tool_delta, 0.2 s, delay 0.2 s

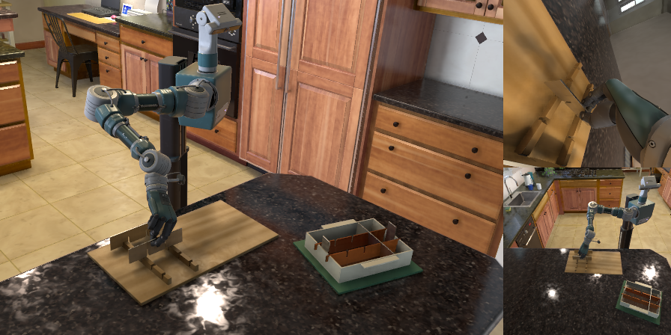R -223 826 1213, -33 89 -32, 69 0 -72, 0, tips 15 38 125, 24 52 126, 7 52 126, -10 40 59, -21 40 53. Base. Camera 1804, 3 43 90, 100 -6 0

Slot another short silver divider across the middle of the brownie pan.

R484516425497500495500t501509497i498495498m500496498r500502499l500501499 B500500500
